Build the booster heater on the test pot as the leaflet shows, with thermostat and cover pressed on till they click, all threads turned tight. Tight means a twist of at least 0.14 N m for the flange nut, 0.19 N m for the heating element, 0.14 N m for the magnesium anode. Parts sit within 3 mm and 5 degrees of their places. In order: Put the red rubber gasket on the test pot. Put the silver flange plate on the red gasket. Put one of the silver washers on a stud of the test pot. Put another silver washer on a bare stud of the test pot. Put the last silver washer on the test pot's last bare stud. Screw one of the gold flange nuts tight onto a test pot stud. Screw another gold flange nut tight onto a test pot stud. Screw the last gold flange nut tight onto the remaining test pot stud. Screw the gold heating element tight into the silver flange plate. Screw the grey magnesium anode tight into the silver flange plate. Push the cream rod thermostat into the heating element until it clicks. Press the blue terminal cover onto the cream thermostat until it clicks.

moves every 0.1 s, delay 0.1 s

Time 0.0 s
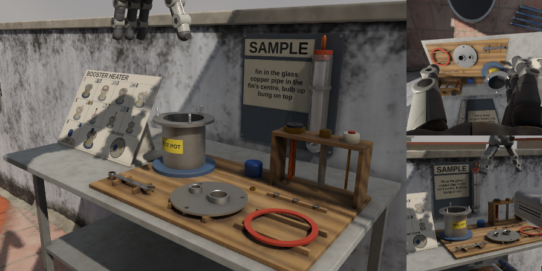C515 R474499440500600500431500572152t500408676i530590678m500590678r470590678e421386369

hold
B505500500
B518500500
B532500500
B537500500
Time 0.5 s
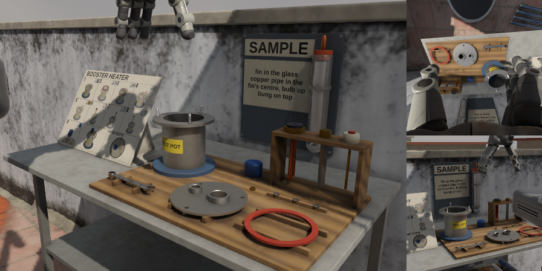C515 R479498445500600500431500572152t500408676i530590678m500590678r470590678e426386374

B532500500
B517500500
hold
hold
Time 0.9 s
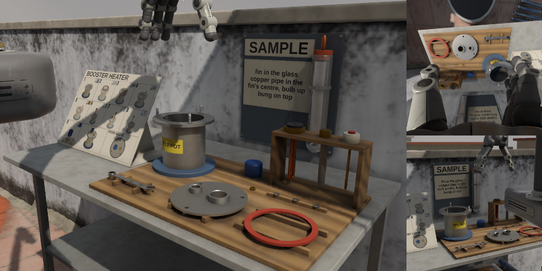C515 R486499452500600500431500572152t500408676i530590678m500590678r470590678e433386381

hold
hold
hold
hold
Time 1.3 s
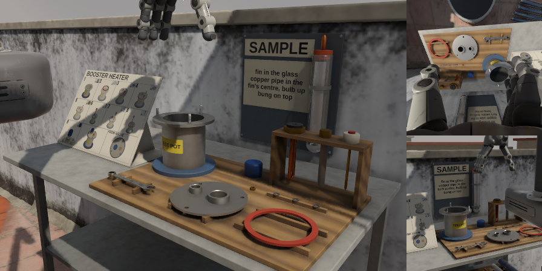C515 R486499451500600500431500572152t500408676i530590678m500590678r470590678e432386380

hold
hold
R508510494
R517521487500501500500
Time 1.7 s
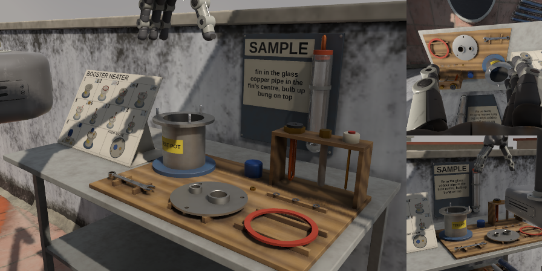C515 R487500450500600500431500572152t500408676i530590678m500590678r470590678e433386381

R525532482500508500500
R529540480500516500500
R530543478500523500500
R530543478500527499500
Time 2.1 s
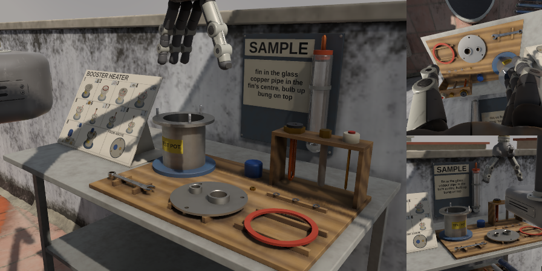C515 R499517442499600499448500586152t500408676i530590678m500590678r470590678e444389385

R529544478501529499500
R529544478501530499500
R530543478500530499500
R530544478500529499500
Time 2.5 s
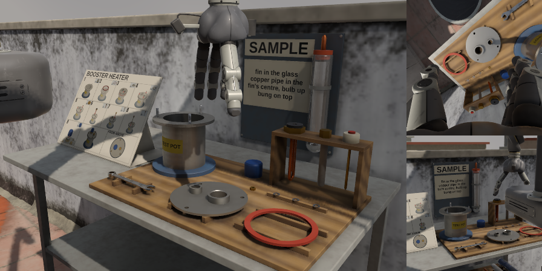C515 R512536432499600500491500600152t500408676i530590678m500590678r470590678e458396391

R530544478500528499500
R530544478500526499500
R530544479501524499500
R529544479501520499500
